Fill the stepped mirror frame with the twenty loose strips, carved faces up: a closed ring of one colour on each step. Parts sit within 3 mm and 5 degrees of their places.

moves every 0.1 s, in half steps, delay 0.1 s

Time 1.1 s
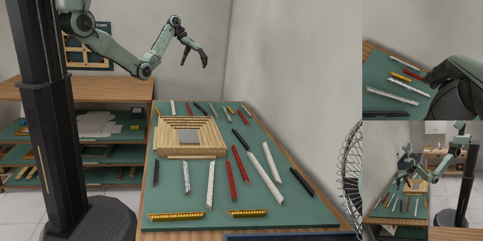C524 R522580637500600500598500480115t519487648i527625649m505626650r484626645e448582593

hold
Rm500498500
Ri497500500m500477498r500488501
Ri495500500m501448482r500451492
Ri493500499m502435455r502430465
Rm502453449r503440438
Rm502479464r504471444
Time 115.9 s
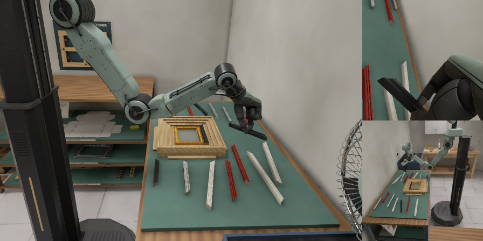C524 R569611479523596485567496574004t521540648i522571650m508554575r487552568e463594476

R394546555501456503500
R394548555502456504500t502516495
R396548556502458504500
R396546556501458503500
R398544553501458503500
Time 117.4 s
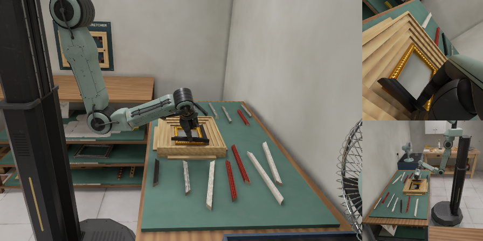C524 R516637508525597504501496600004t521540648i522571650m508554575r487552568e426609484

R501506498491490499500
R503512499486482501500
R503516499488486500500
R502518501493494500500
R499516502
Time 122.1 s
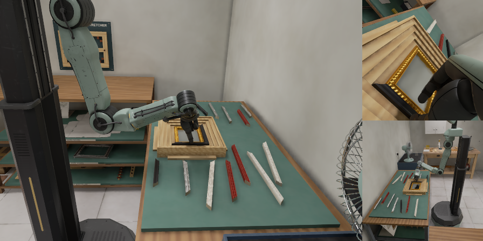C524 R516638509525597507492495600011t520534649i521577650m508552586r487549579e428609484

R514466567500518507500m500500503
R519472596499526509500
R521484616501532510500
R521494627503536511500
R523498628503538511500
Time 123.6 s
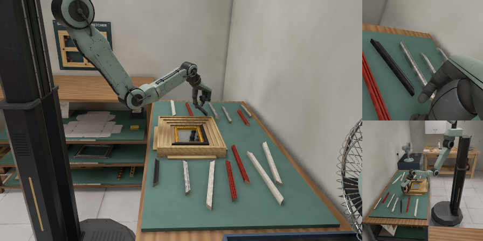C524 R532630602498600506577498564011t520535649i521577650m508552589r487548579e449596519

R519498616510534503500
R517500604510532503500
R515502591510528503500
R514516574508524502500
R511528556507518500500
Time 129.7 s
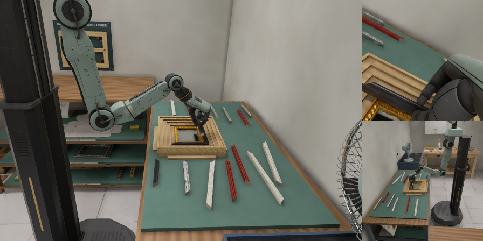C524 R528633535503598518600496502003t519540648i522571650m508554576r486552568e422610492

R500518496
hold
hold
hold
B497500500
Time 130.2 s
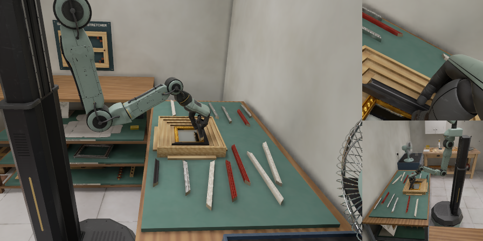C524 R528636534503598518600496501003t519540648i522571650m508554576r486552568e420610491

B488500500
B474500500
R494496499 B462500501
Rt504517495 B454500501
B451500500
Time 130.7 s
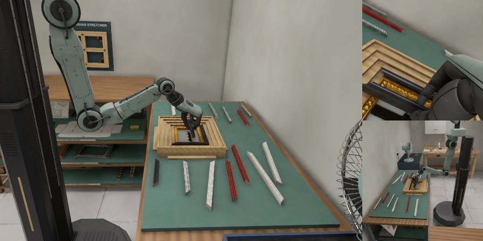C524 R512636533503598518600497501003t519540648i522571650m508554576r486552568e404610490

B453500500
B460500500
B471500500
B485500500
hold
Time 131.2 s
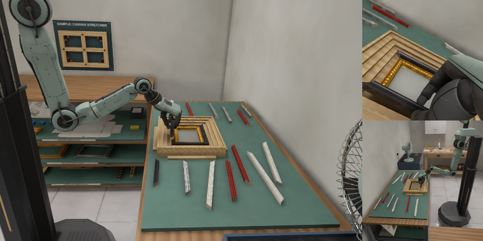C524 R493636532504598518600496501004t520540648i522571650m508554576r486552568e387610489

hold
hold
hold
hold
hold
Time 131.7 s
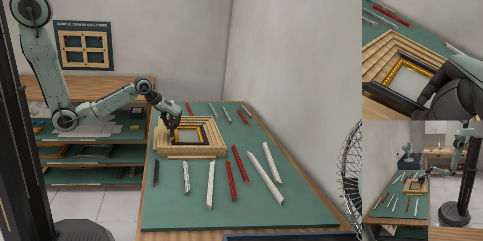C524 R494636532503598518600496501004t520540648i522571650m508554576r486552568e386610489

hold
R503502499
R503510499498496508500
R503518499498494515500
R504520500500496512500
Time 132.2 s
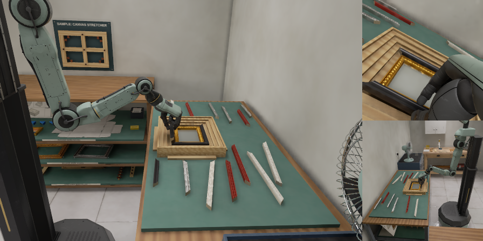C524 R494638532499599516600500503004t520540648i522571650m508554576r486552568e387610489

R504520500499500506500
R504516500
R504510500500500500500
R504508500
hold
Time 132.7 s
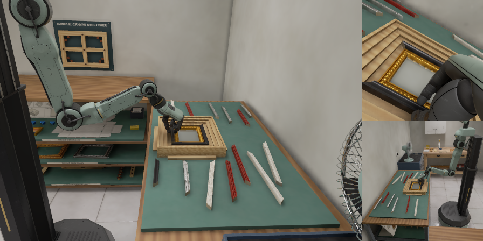C524 R495642532495599516600505504004t520540648i522571650m508554576r486552568e390609490

R504504500
R507504500
R504504500500500496500
R502500501501500491500
R498498499500500488500
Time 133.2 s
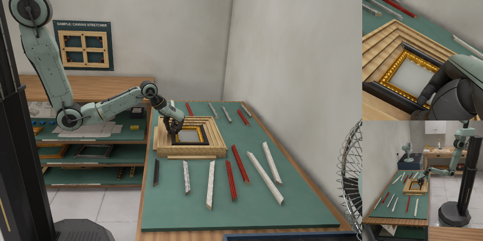C524 R496643532497599516600503504004t520540649i522571650m508554576r486552568e390609490

R498500496500500488500
R498500499501500491500
R499500502501500494500
R498500503
hold
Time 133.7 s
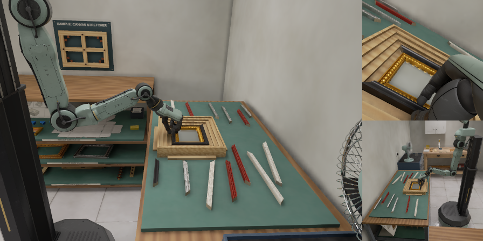C524 R496642532504598517600495504004t520540649i522571650m508554576r486552568e385610489

hold
R498500499
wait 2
R501500498
hold
Rt502513496i502487496
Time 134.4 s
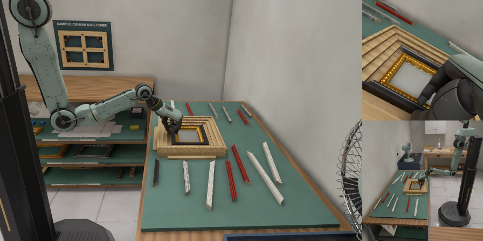C524 R496642532505598517600495504004t520540649i522571650m508554576r486552568e385610488

Rt501505499i501496499
Rt500499500i500501500
hold
Rt500499500
Rt500499500i500500499
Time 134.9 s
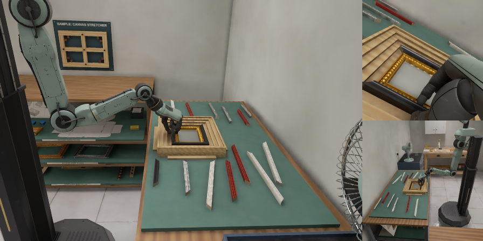C524 R496642532505598517600495504006t520539649i522573650m508554576r486552568e385610488

Rt500497500i499502500
Rt500495500i499504500
hold
Rt501496500i500502500
Rt500496500
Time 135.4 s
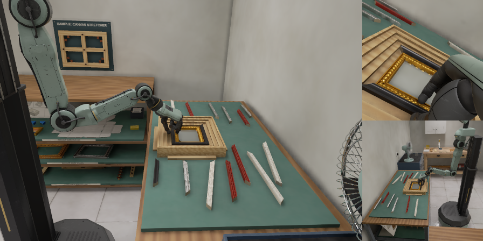C524 R496642532505598517600495504011t520536648i521577650m508554576r486552568e385610488

hold
R499496502t500496501
R499488502
R498484499
R498486499t500499500m500499502r500499502
R500488500t500502500m500501505r500498506
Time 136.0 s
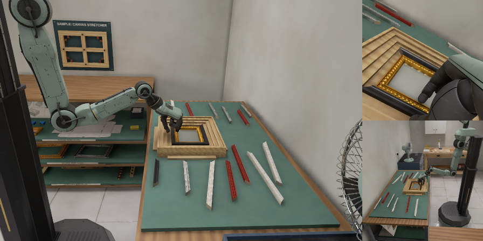C524 R496640532505598517600495504015t520532649i521577650m508554576r486552568e385610489

Rm500500506
Rm500497507r501499507
Rt499501500m500498507r501499506
Rt499501500m500499506r501499505
R501498498m500501504r500499503
